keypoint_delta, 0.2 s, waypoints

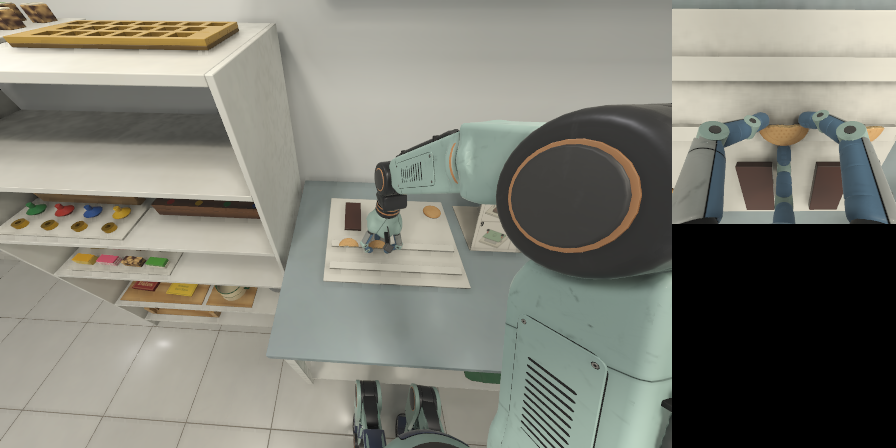R 127 554 384, 0 100 0, -84 0 54, 42, tips 0 -28 146, 25 14 146, -26 15 147. Base. Camera 1400, 0 76 64, 100 0 0

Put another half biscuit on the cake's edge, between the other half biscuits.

R500499500486500509515500491t500504499i496498499m505497498 B500500500
